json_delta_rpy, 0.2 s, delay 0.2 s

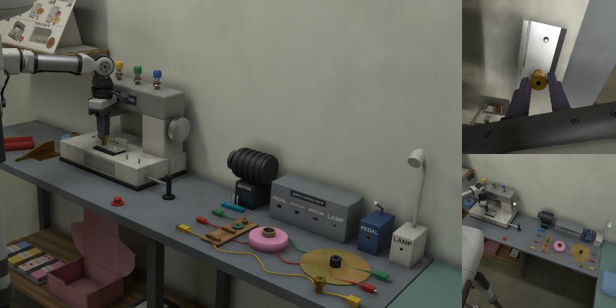R 801 66 128, 1 0 -100, -98 -18 -1, 26. Base. Camera -691 -1049 708, 86 38 -33, 42 -91 5

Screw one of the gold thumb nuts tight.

{"arm": {"position": {"x": -0.6, "y": -0.2, "z": 0.0}, "rotation": {"roll": -0.2, "pitch": 0.0, "yaw": -25.5}, "grip": 0.16}}
